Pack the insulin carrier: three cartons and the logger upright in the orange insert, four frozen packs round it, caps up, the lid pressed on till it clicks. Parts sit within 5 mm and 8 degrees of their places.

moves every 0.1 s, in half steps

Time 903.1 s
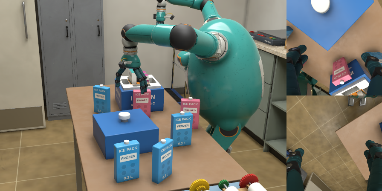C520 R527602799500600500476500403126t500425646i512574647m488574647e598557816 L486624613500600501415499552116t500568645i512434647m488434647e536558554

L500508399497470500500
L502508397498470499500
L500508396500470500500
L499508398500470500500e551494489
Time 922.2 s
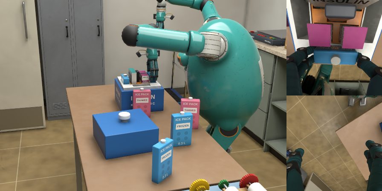C520 R527602799500600500476500403126t500425646i512574647m488574647e598557816 L511637698500600500478500597078t500551645i512455647m488455647e489571626

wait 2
Lt500476498i500521498m500520498
Lt500492500i500507500m500507500
Lt500501500i500499500m500499500
L500496500t500502500i500498500m500498500
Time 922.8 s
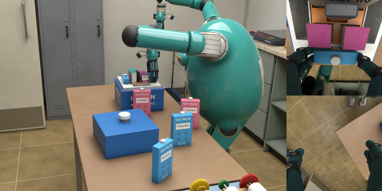C520 R527602799500600500476500403126t500425646i512574647m488574647e598557816 L511638698500600500478500597081t500552645i512453647m488453647e489571626

L500478500t500503500i500497500m500497500
L499456502t500504500i500496500m500496500
L500434500t500506500i500491500m500491500e507454498
L500420500t500504500m500493500
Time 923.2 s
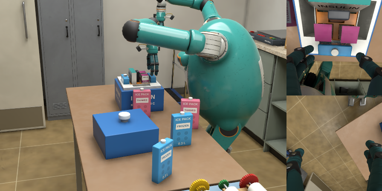C520 R527602799500600500476500403126t500425646i512574647m488574647e598557816 L511627698500600500477500597092t500557645i512447647m488447647e489566626

L500424500t500502500i500495500
L502438501
L500464500t500499500
hold
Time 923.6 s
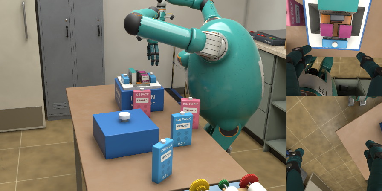C520 R527602799500600500476500403126t500425646i512574647m488574647e598557816 L511616698500600500477500597095t500557645i512444647m488444647e491558625

hold
hold
B500499501
B500496509
B500490525
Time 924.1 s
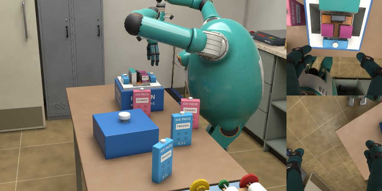C520 R525602798500600500477500403126t500425646i512574647m488574647e597557817 L511616697500600500476500597095t500557645i512444647m488444647e492558625

B501482541
B502476554
B502473563
B502472567
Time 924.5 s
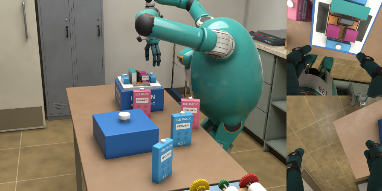C520 R510602797500600500492500400126t500425646i512574647m488574647e577557826 L511616694500600500462500592095t500557645i512444647m488444647e502558619

B502473565
B501476557
L500500500 B501480547
B501487532
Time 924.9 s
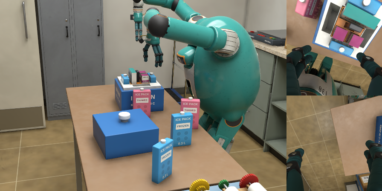C520 R491602790500600500511500401126t500425646i512574647m488574647e553558831 L511616690500600500445500583095t500557645i512444647m488444647e516558615

B500494515
hold
hold
hold
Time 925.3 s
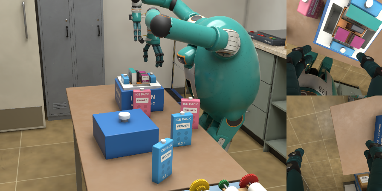C520 R490602789499600500512500401126t500425646i512574647m488574647e550557832 L511616689500600500444500583095t500557645i512444647m488444647e518558615

hold
hold
hold
hold
L506504477500492500500t500507500i500493500m500493500
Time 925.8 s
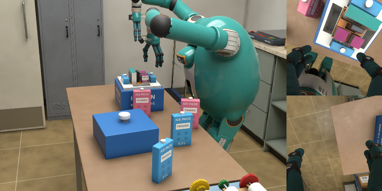C520 R490602789500600500512500401126t500425646i512574647m488574647e550557832 L511616690500600500444500583095t500557645i512444647m488444647e518558615

L514508450500484500500t500511500i500489500m500489500
L519510426500476500500
L525512410500472500500
L528516403500468500500
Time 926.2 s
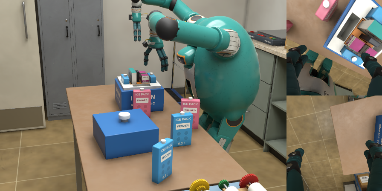C520 R490602789500600500512500401126t500425646i512574647m488574647e550557832 L514617677500600500433500574115t500567645i512434647m488435647e525559600

L529516401498468499500
L528516400498468499500
L526516401498468499500e587496421
L526514401498466499500
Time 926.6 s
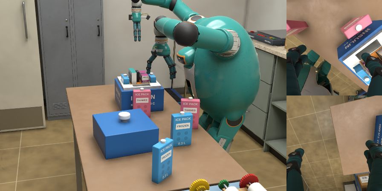C520 R490602789500600500512500401126t500425646i512574647m488574647e550557832 L521621653500600500415500553117t500568645i512434647m488434647e543560580

L528514403500468500500
L528516403500468500500
L528514400498468499500
L528514400498468499500
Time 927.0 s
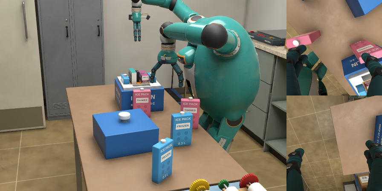C520 R490602789500600500512500401126t500425646i512574647m488574647e550557832 L527625630500600500405500530117t500568645i512434647m488434647e567559567

L528514403500468500500
L528514403500468500500
L525514403500468500500
L526516401500466500500
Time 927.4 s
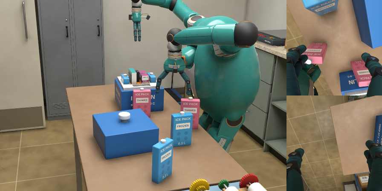C520 R490602789500600500512500401126t500425646i512574647m488574647e550557832 L533627611500600500400500509117t500568645i512434647m488434647e593556564

L526516401498466499500
L525514403498468499500
L524514407500470500500e557492514
L520518429499476502500
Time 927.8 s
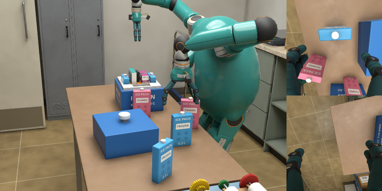C520 R490602789500600500512500401126t500425646i512574647m488574647e550557832 L539631587500600501402501482117t500568645i512434647m488434647e609553568

L511520453499484502500
L506516477
L501508493498498499500
hold
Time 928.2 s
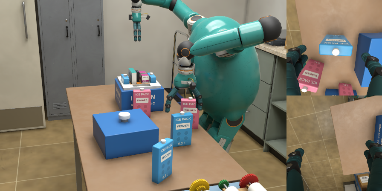C520 R490602789500600500512500401126t500425646i512574647m488574647e550558832 L541635580500600500403500475117t500568645i512434647m488434647e611553568

L499500502
hold
hold
L499520502499502502500t500490500i500508499m500507499
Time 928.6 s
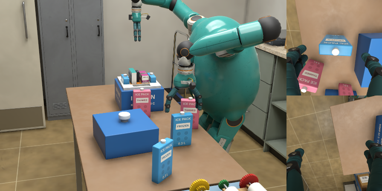C520 R490602789500600500512500401126t500425646i512574647m488574647e550558832 L541635581500600500403500475117t500568645i512434647m488434647e611553568

L497538500t500486500i500511499m500511499
L497542500i500511499m500511499
L500536500t500493500i500512500m500512500
L500522500499500502500t500496500i500512500m500511500
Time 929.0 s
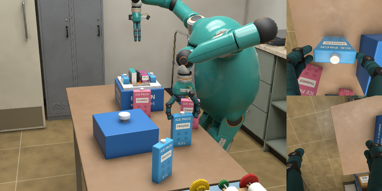C520 R490602789500600500512500401126t500425646i512574647m488574647e550558832 L540643581500600499403499476089t500554645i512448646m488448646e608554567

L500508500t500496500i500507500m500506500
Lt500495500i500505500m500505500
Li500501500m500501500
Lt500493501i500510500m500509500
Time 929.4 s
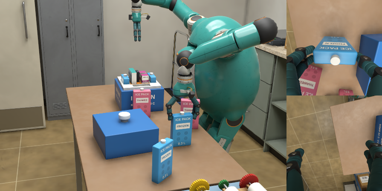C520 R490602789500600500512500401126t500425646i512574647m488574647e550558832 L540644581499600499403499476082t500552645i512452646m488452646e608554567

Lt500481500i500519499m500518499
Lt500472497i500526497m500525497
Lt500472497
Lt500470496i500525497m500524497
Lt500475498i500523498m500522498
L500496500t500473497i500524497m500523497
